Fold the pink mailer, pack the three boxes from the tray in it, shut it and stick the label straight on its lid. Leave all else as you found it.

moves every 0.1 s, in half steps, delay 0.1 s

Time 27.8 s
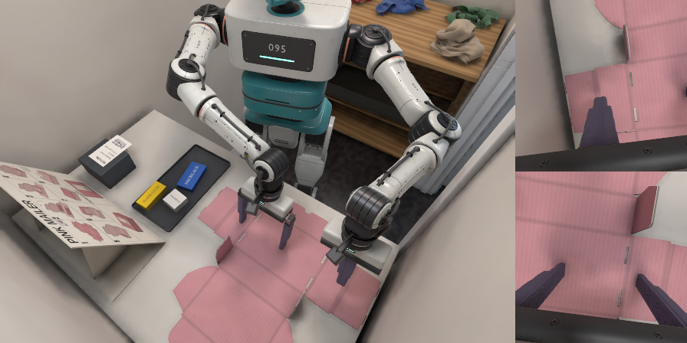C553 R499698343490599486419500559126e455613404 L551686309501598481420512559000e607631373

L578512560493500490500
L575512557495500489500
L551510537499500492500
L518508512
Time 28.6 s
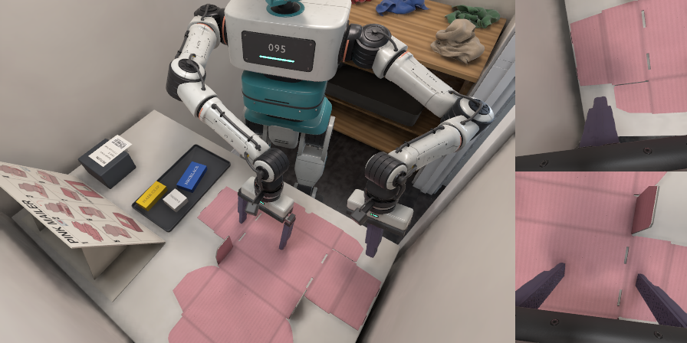C553 R499698343490599486419500559126e455613404 L568687323509596475422522558000e623631383

L499506494
L501508491
hold
hold
L500540496e503502503
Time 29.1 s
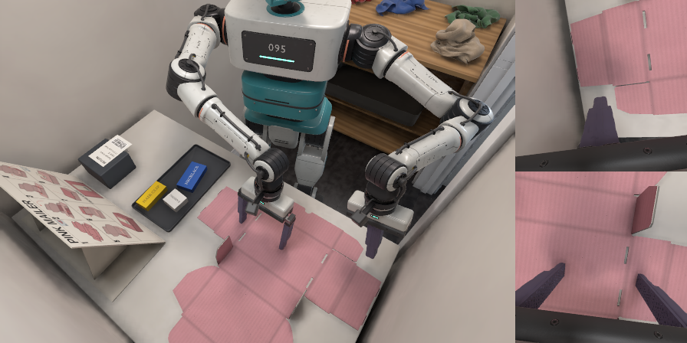C553 R499698343490599486419500559126e455613404 L568688323509596475422522558000e623631382

L500568496
L500560496501498502500
L497536499502500506500
L491518504506500508500
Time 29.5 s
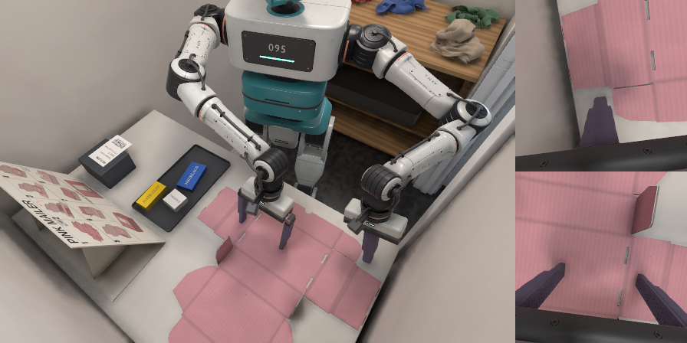C553 R499698343490599486419500559126e455613404 L568698323509597476421521557000e623633383

L485510506509500511500
L483510507508502509500
L489508505
L492500501503500501500
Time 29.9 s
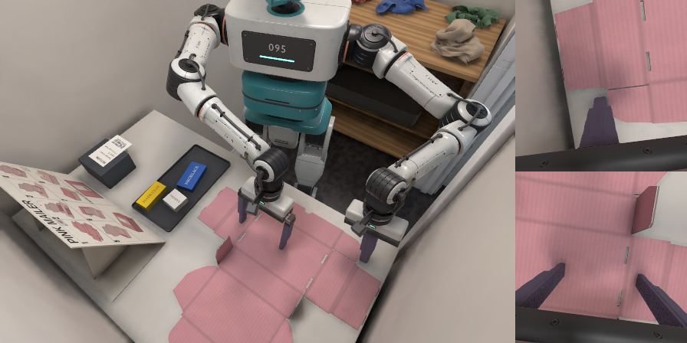C553 R499698343490599486419500559126e455613404 L566698324503598479420515558000e624633384

L494490501
L494478501503500503500
L490470502504500505500
L485468506508500508500
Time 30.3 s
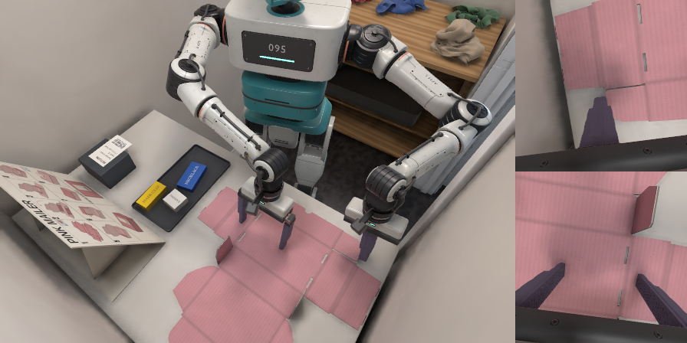C553 R499698343490599486419500559126e455613404 L566695325502598480420513558000e623632383

L481468510509502511500
L475470513511502515500
L470474517511500515500
L466484521509500511500
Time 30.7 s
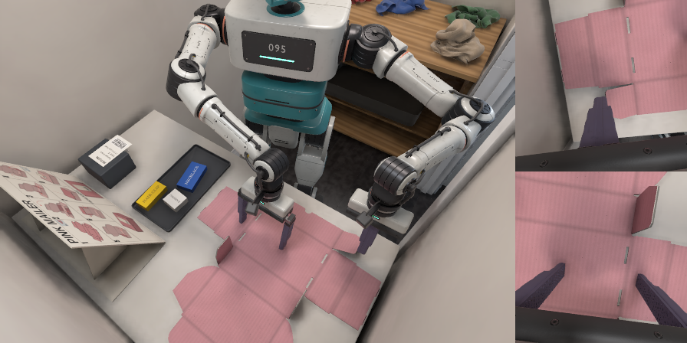C553 R499698343490599486419500559126e455613404 L562687327494599486419504559000e624630383

L459494526508502508500
L452506531508502509500
L450510530511500515500
L453520529514500518500
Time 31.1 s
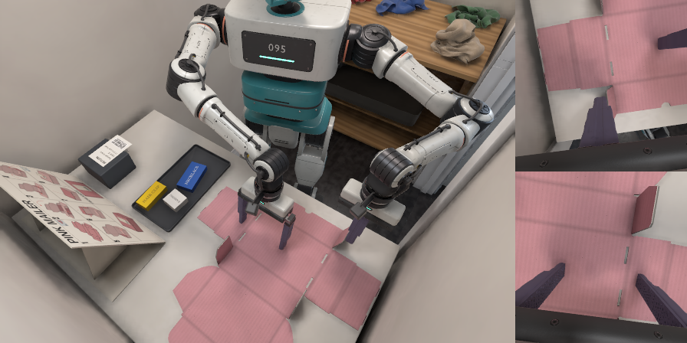C553 R499698343490599486419500559126e455613404 L553685334487599491419495559000e622632382

L457526527514500518500
L462534523513500516500
L467540519512500517500
L477542512511500515500
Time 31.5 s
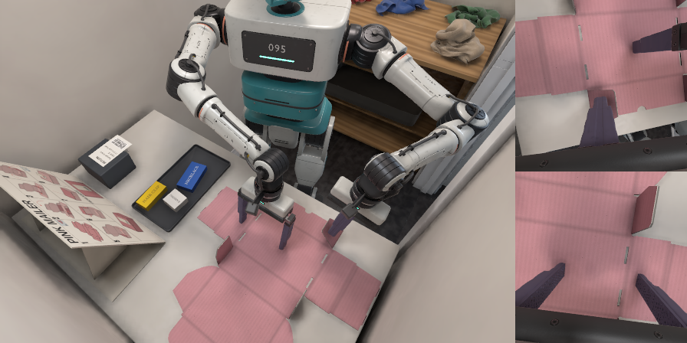C553 R499698343490599486419500559126e455613404 L544691340475597501421479558000e622636383

L485540506509500511500
L490532502508500508500e502506504
L496526500
L496522500
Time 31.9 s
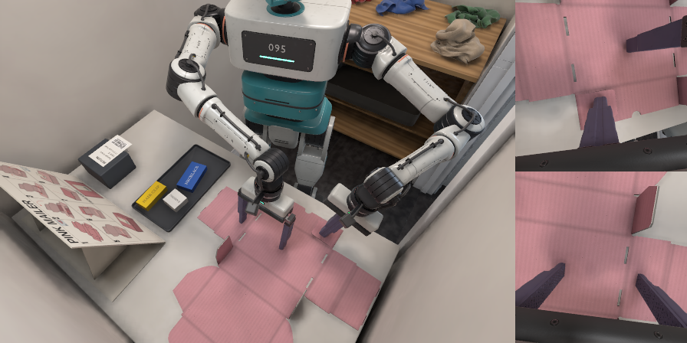C553 R499698343490599486419500559126e455613403 L542696342467594506423470556000e623637384

L497518499
L502498495498500494500
L511476489493500488500
L524458479488500483500
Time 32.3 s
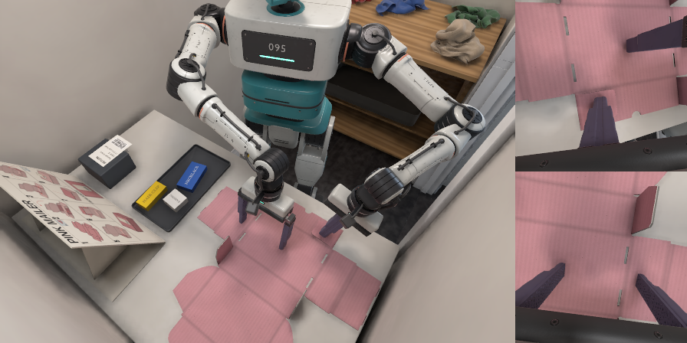C553 R499698343490599486419500559126e455613404 L542695342470595504422473557000e622636383

L535458470485500480500
L543470464485500480500
L547478462489500479500
L551466472498500479500
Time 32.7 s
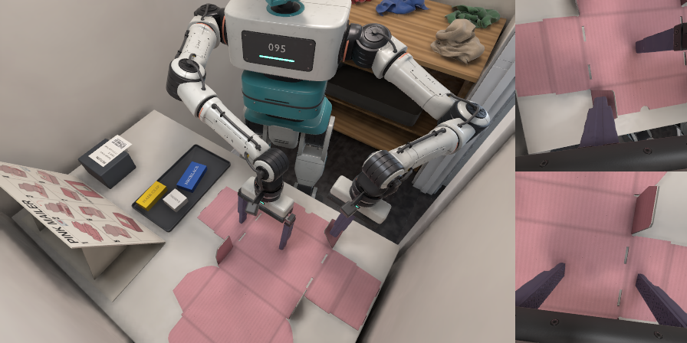C553 R499698343490599486419500559126e455613404 L550687336484599494420491559000e622632382

L549452483506508478540
L531466491504546483540
L509490496498586490540
L503504497497604493540e499492498
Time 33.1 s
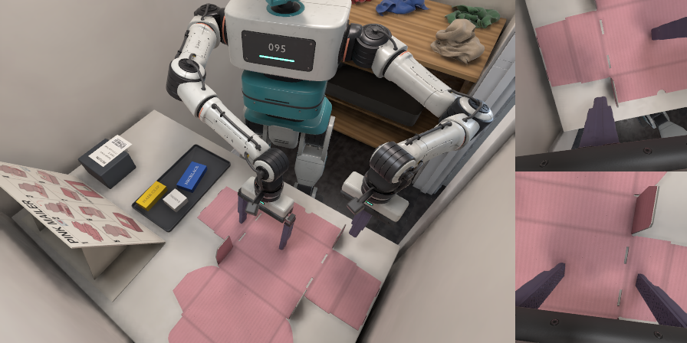C553 R499698343490599486419500559126e455613404 L558678334496600496435501576000e620628380

L500506496498606494540
L499506494498606494540
L498504496497604497540
L490504502501578497531
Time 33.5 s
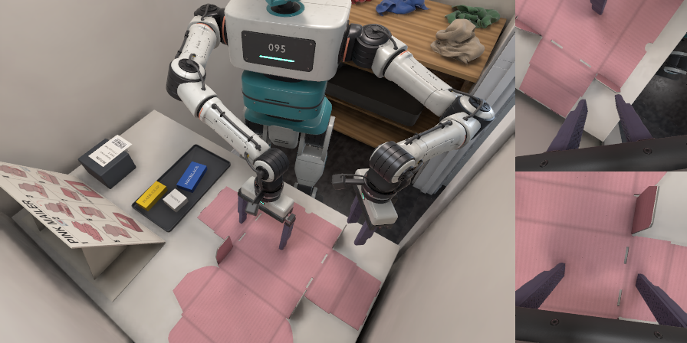C553 R499698343490599486419500559126e455613404 L558678334497600496510505599069e620627380

L479502507504552498500
L473502507506540499500
L475506508506534499500
L481532506504526500500e489506494
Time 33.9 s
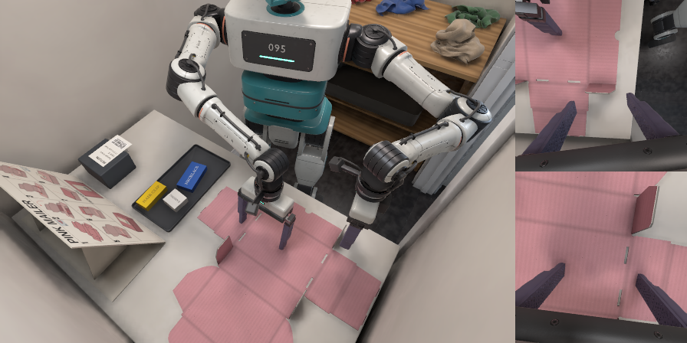C553 R499698343490599486419500559126e455613404 L554678336496600500549502587090e616627377

L488556503504518500500e498512501
L495546498502510499500
hold
L498504496
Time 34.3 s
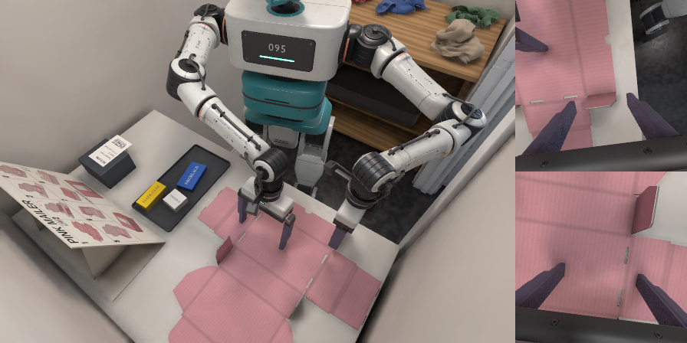C553 R499698343490599486419500559126e455613404 L552686338497600502559500581090e615629377

hold
R500536500 L500508496
R500542500 L499534494
R500548500503500507500 L499556492
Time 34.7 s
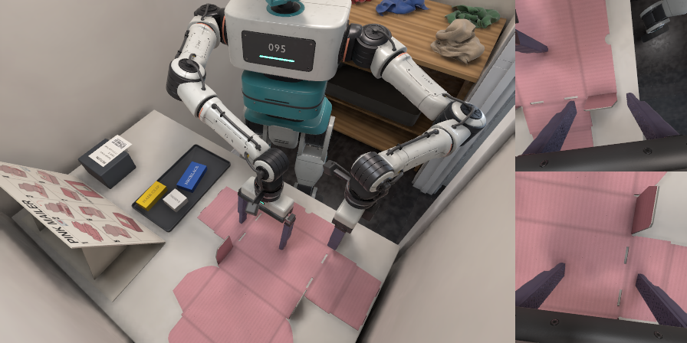C553 R499698343490599486419500559126e455613403 L551687338497600501559501581090e615630377

R500550500 L493544483
R500550500505500507500 L486520473
L487506475
L490500482
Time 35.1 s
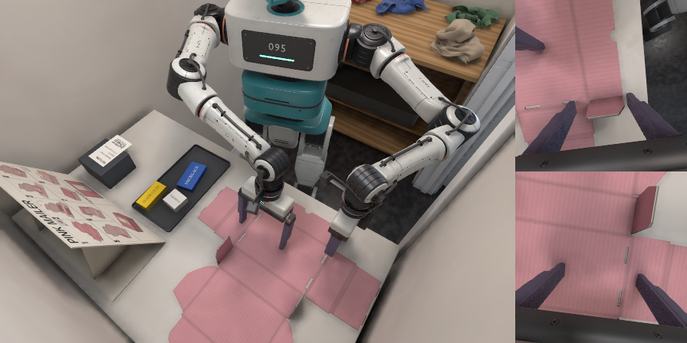C553 R499698343490598486419500559126e455613403 L549693335497600502559500581091e612632376

L490490481
L487482475
L483478470
L480476467
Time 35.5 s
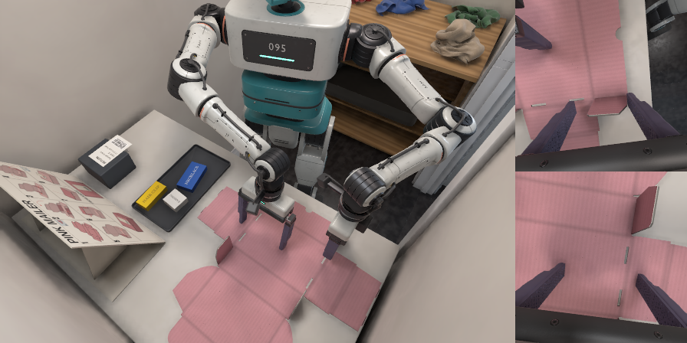C553 R499698343489598486419500559127e456613403 L548690333498600503559499581092e609631374

L475482463
L471490458
L470498454
L470506454
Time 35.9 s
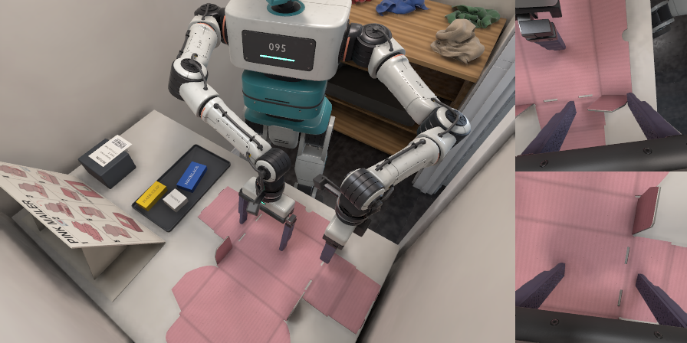C553 R499698342489598485420500560127e456613403 L544685328499600504559498581092e601629371

L470514456
L473524457
L473532457
L476536460
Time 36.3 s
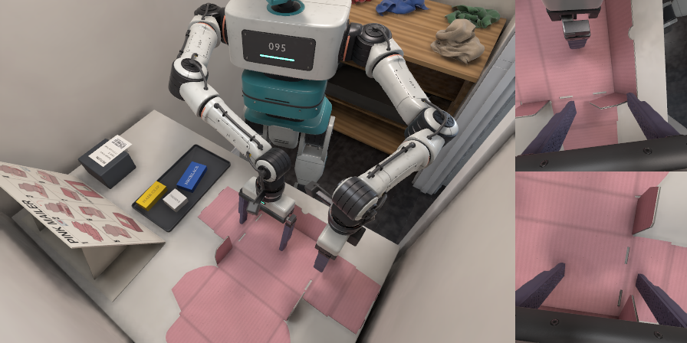C553 R499698342489598485420500560127e456613403 L539682321499600504559497581091e592627368

L481540465
L486536471
L496518485
L506496499
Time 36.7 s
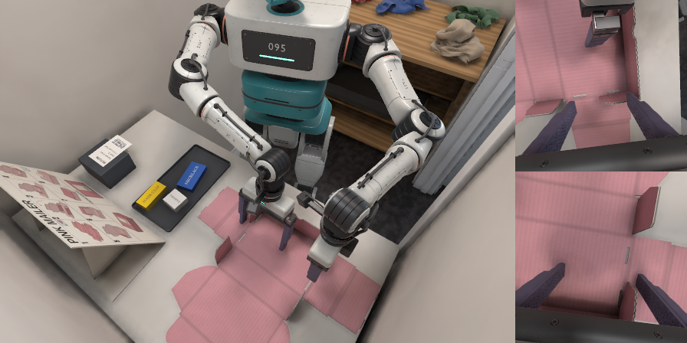C553 R499698342489598485420500560127e456613403 L536683316499600504559498580090e587626367

L521482519e559494512
L529472531497500503538
L508470503497500503500
L478472464496500506500
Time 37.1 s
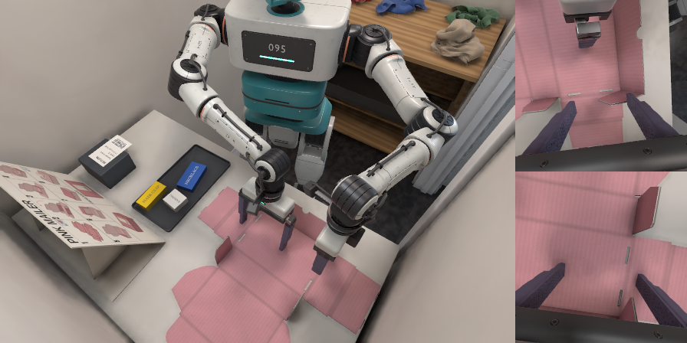C553 R499698342489598485420500560127e456613403 L540677322497600501559501581092e596624369

L456490438492500508500
L449508426491500508500
L448526424492500506500
L451538425492500506500
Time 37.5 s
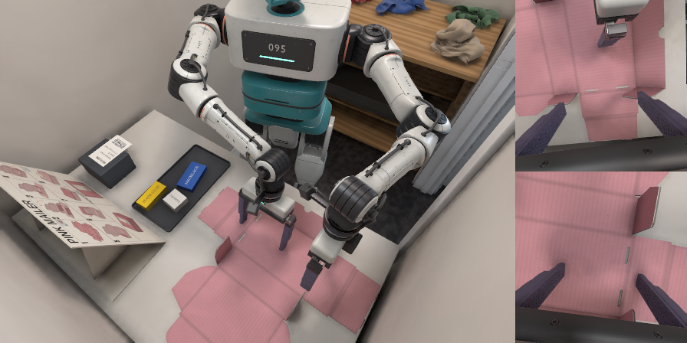C553 R499698342489598485420500560127e456613403 L531675309492600496559508580128e583623366

L461560439
L472572455496498502500
L485554474
hold
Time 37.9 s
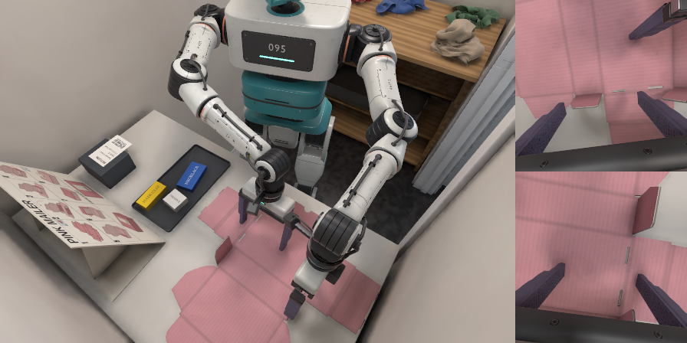C553 R499698342489598486420500560127e456613403 L523687299490599493558512580128e569625367

hold
hold
hold
hold
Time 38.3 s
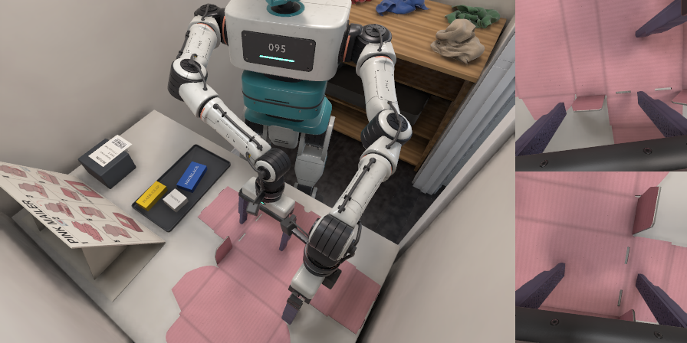C553 R499698342489598486420500560127e456613403 L523687299490599492558513580128e570625367

L501508493
L501510493
hold
hold
hold
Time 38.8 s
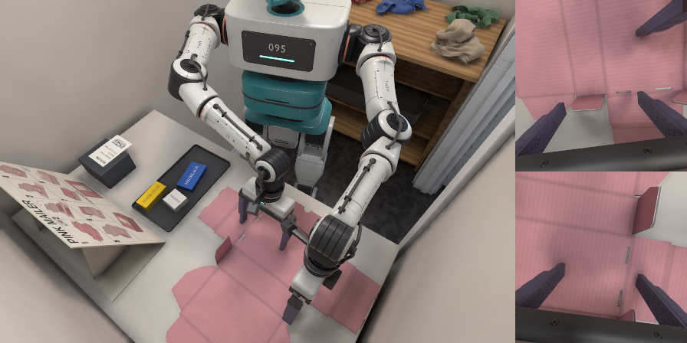C553 R499698342489598486420500560127e456613403 L523688298490599492558513580128e570626367

L493536490502504499500
L493560488502506499500
L502548499
L513520510
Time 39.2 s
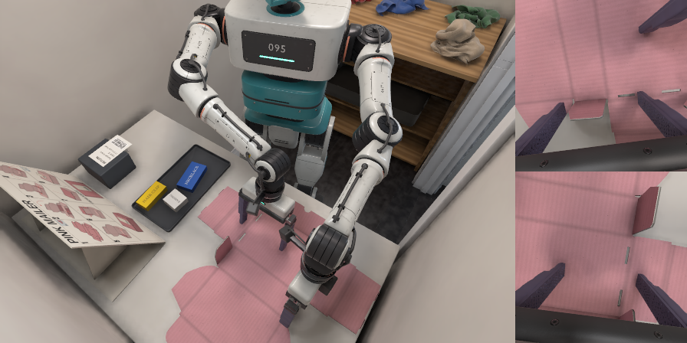C553 R499698342489598486420500560127e456613403 L522695298490599492560512579128e567629367

L514506512
L508500509
L507494512506492498500e519488498
L508484518511482495500e504482498
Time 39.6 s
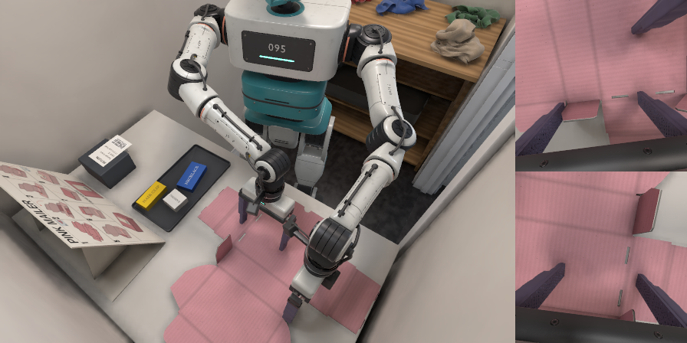C553 R499698342489598486420500560127e456613403 L524693301490599491558513580128e575629367

L510476524514478492500
L513476529514478492500
L518480532514486492500
L526488530515494494500
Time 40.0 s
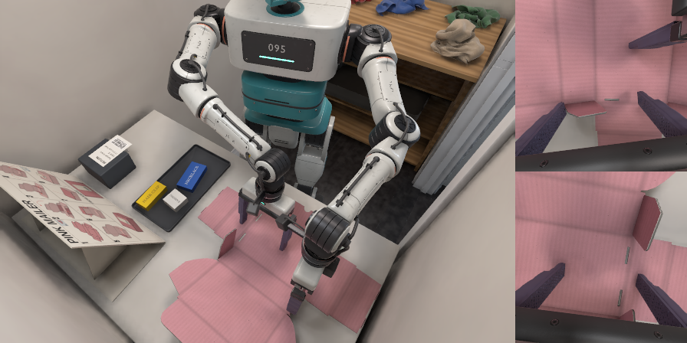C553 R499698342489598486419500559126e456613403 L525686306494600497547505588128e575626366

L530498530517498493500
L533506532516498491500
L534514533518500490500
L534520533519500490500
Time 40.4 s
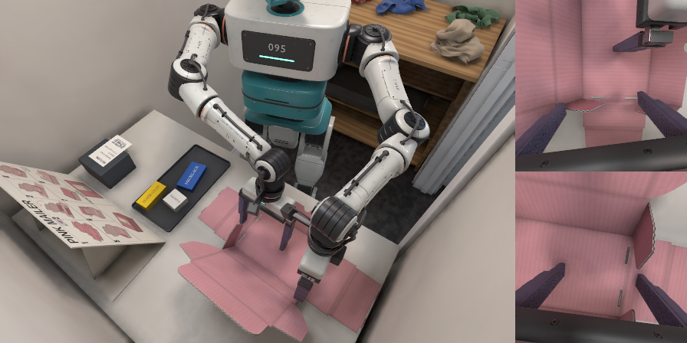C553 R499698342489598485419500559126e456613403 L529682312497600502547500588128e580625366

L535524535523498488500
L538526538526498485500
L543524538530502483500
L543520534532508482500
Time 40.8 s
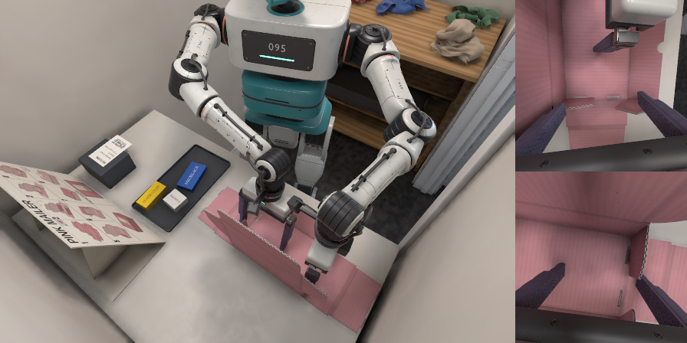C553 R499698342489598485419500559126e456613403 L535681319502599512548489587128e583625367

L539522520526520485500
L534530509517528488500
L527542508503520497500
L518550512492506506500e565524509
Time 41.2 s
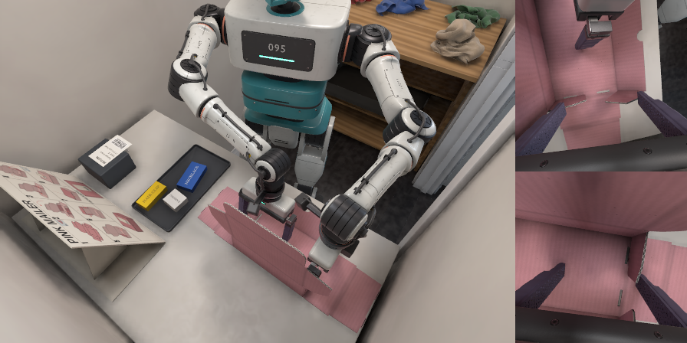C553 R499698342489598485419500559126e456613403 L539681320504599511561489579128e586625367

L511548506494500507500
L492546486494500507487
L475544467494500507500
L469542457491500508463
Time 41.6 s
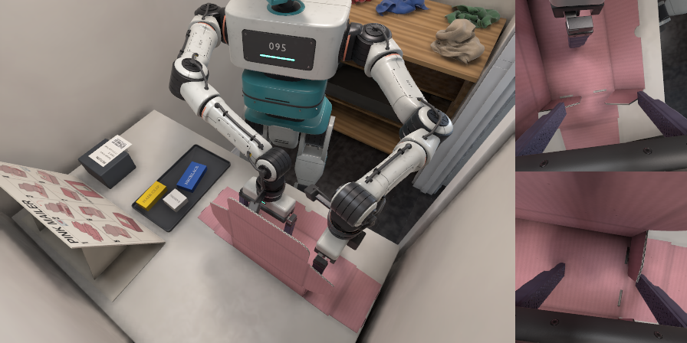C553 R499698342489598484419500559126e456613403 L540681321501600507561493579128e591626368

L469548457491500508500
L475556463491500508464
L488556477
L496550486498500505488
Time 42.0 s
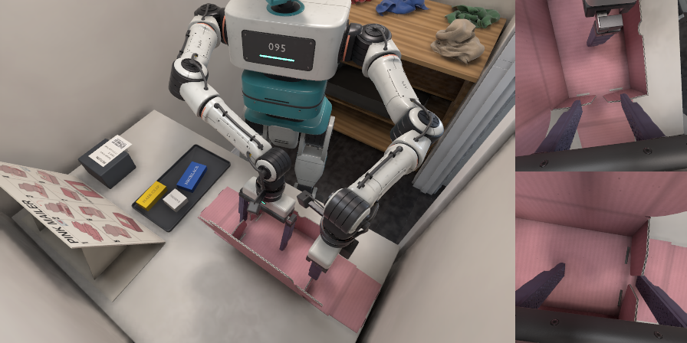C553 R499698342489598485419500559126e456614403 L535681315497600501561501579070e587626367

L498554490
L499548492504498498489
L501550491
L500544489504500498491
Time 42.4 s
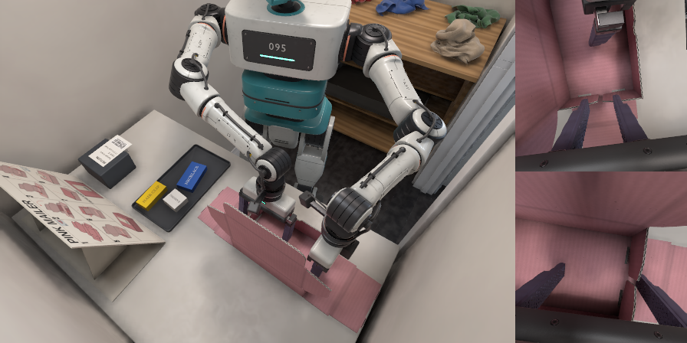C553 R499698342489598485419500559126e456613403 L535683315496600500561502579043e589627368

hold
L496542485
hold
hold
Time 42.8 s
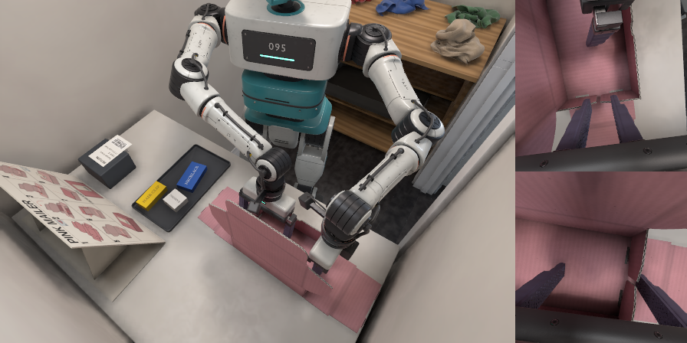C553 R499698342489598485419500559126e456613403 L536684316497600503561499579035e588627367

R496504506
R495456504509498505460
R498414496503498503460e502446506
R496400500501500502460e499438507
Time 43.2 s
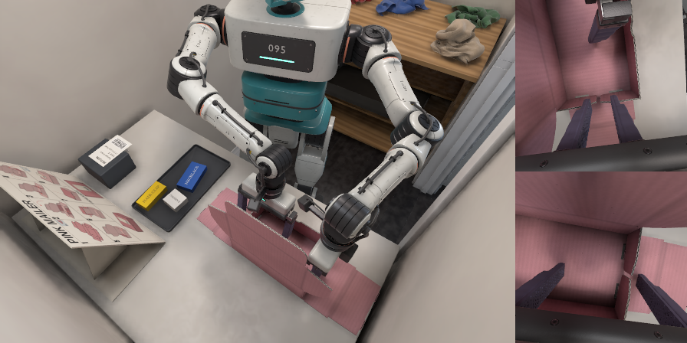C553 R499688343487598487419497558128e456608404 L535684315497600503561499579035e587626367

R472424512500502500460e464446513 L499542492
R444452526
R424480537500502496460
R415502541500502496460
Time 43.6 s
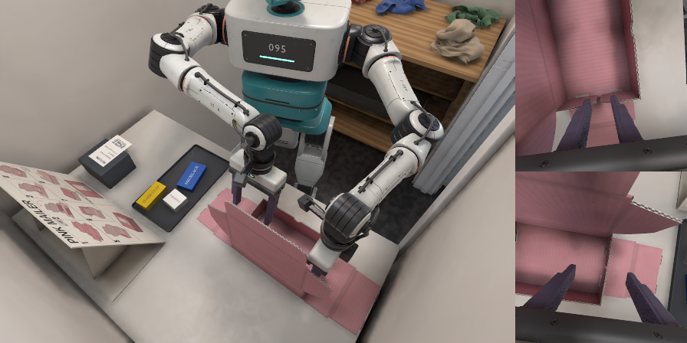C553 R488675350488598486419499559086e442598409 L535684315497600503561499579035e587626367

R413518546501502497460e402490540
R416528549502502499460e412492544
R419538550502502499460e418500546
R422546551502500499460e424510546
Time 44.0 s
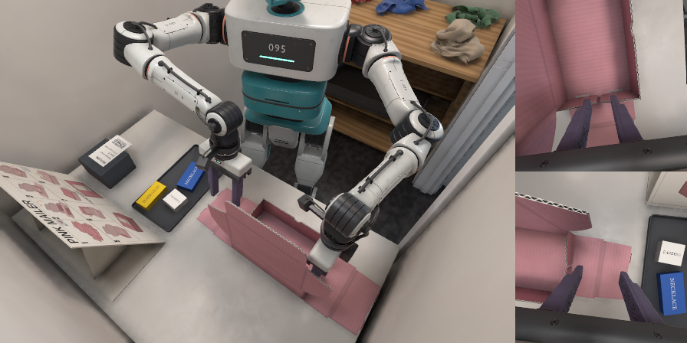C553 R470680361490598485420501560046e421596418 L535684315497600503561499579035e587626367

R424548552503500501460e431514547
R431546547503500501460e441516545
R457530527503500501475e464510528
R485512506e491502508
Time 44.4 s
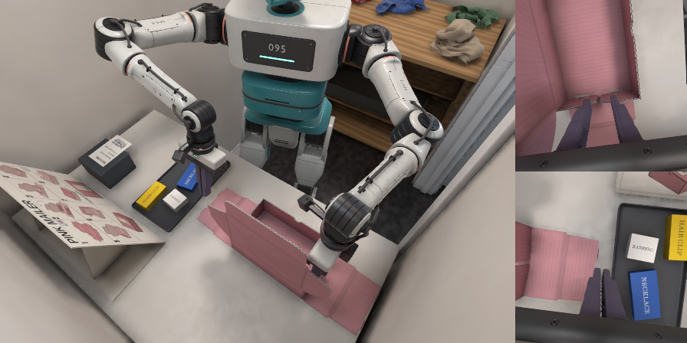C553 R456687372490598485420501560002e409599428 L535684315497600503561499579035e587626367

hold
hold
hold
hold
hold
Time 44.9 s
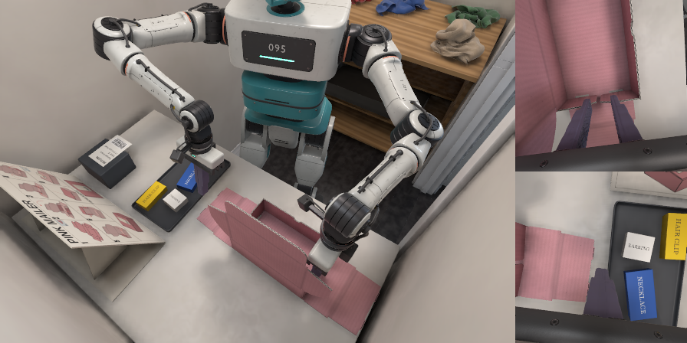C553 R456687372489598486420500560000e409599427 L535684315497600503561499579035e587626367

hold
hold
R499508494
hold
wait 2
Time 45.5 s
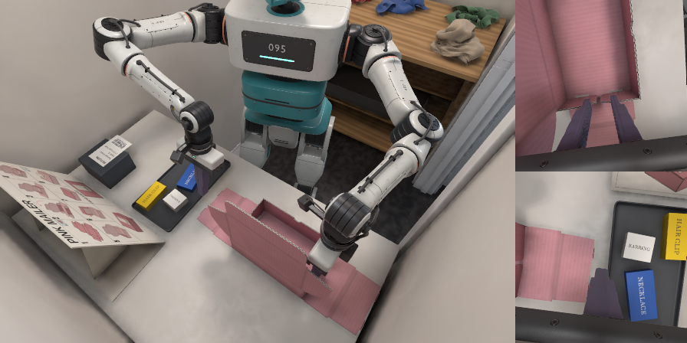C553 R456688372489598486420500560000e409599427 L535684315497600503561499579035e587626367

R498536490
R499566487
R501560491
R503536492
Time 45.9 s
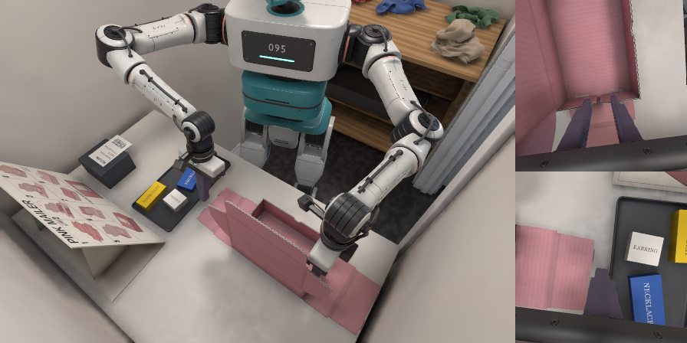C553 R456697371489598486420500560000e410604425 L535684315497600503561499579035e587626367

R511518485
R518508481
R518506481
R515504485
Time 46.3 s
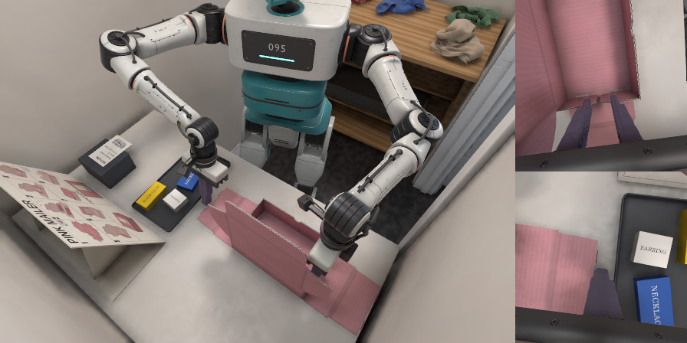C553 R458699369489598486420499560000e412605423 L535684315497600503561499579035e587626367

R508494488
R510482487e504484500
R512472486
R515470485498500494500
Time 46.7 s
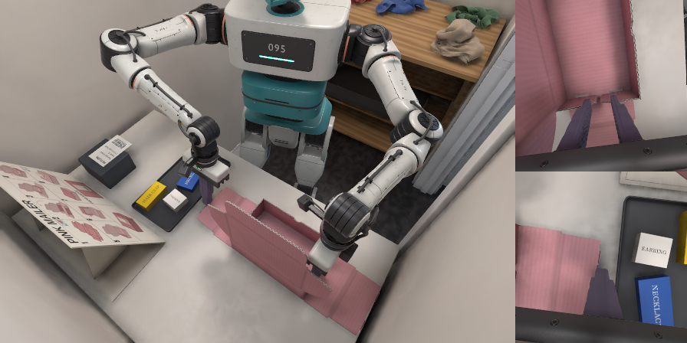C553 R458695369488598487420499560000e413603423 L535684315497600503561499579035e587626367

R520472481490500482500
R524476479483500470500
R528480475482498464500
R535488470485498465500
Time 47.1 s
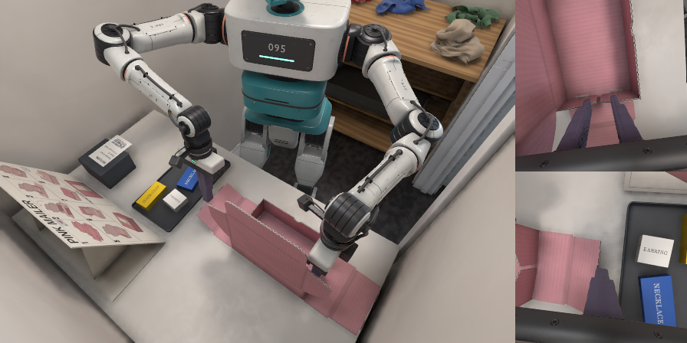C553 R461689367504597478422517560000e405604430 L535684315498600503561499579035e587626367

R542508465491498473500
R543528464499498483500
R535528470e521514473
R527518476501498497540
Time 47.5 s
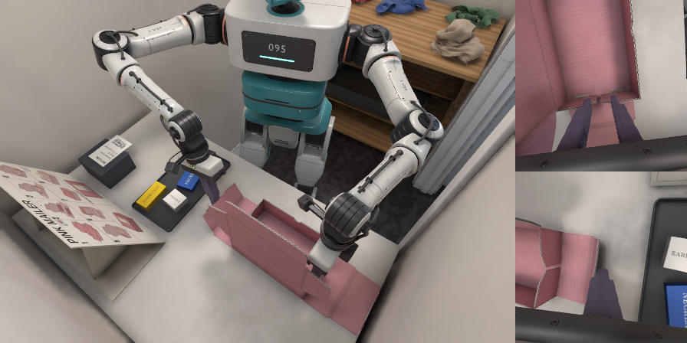C553 R469692361518595475424529558000e406608428 L535684315497600503561499579035e587626367

R523498477498500496540
R523480477495500493540
R521474478490502491540
R520476481486502493526
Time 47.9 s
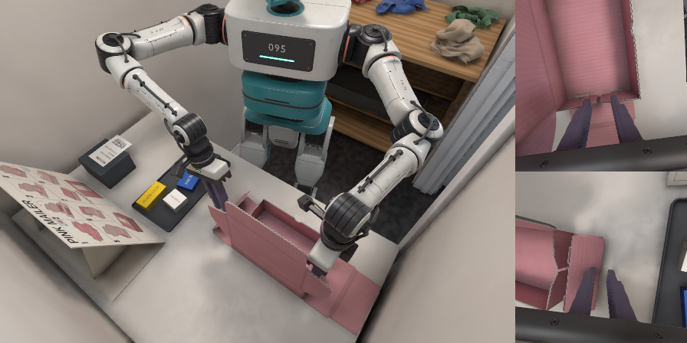C553 R473688358521594472425534557040e407608427 L535684315497600503561499579035e587626367

R518480481482504494500
R518486481482506494500
R519492479483506496500
R527494476483506496500
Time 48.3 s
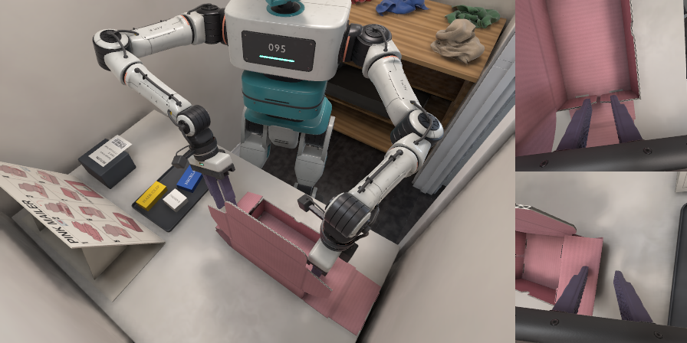C553 R477684354522588458428544554046e406607428 L535684315497600503561499579035e587626367

R540488466487506501500e527490476
R552484458491504504500e549486457
R550492459493504505500e548488460
R542504465494504507500
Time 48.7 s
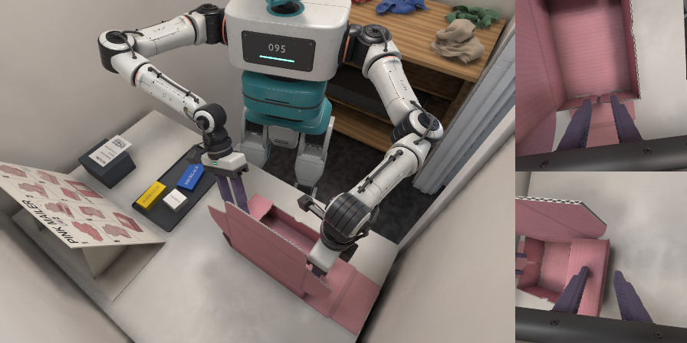C553 R487681347519584450430547553046e414605421 L535684315497600503561499579035e587626367

R529512470498504512500
R521512478503504516500
R513516490508504523500
R508522499513504529500
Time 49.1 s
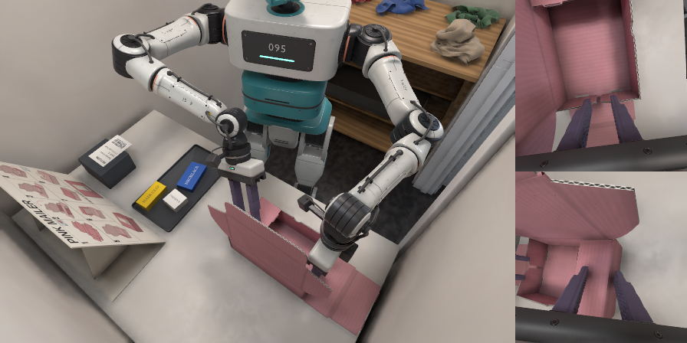C553 R491682344506586450426538556046e425603414 L535684315497600503561499579035e587626367

R511528504516502532500
R512532508517502534500
R513540516517500534500e592500471
R511544521516500532500e582508478
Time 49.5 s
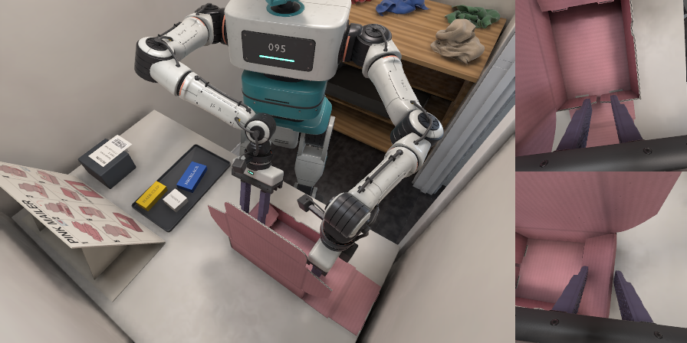C553 R494687346483590460421512560046e443602407 L535684315497600503561499579035e587626367

R498540525512500523500e545514487
R489538526e511512495
R490528517505500502500
hold
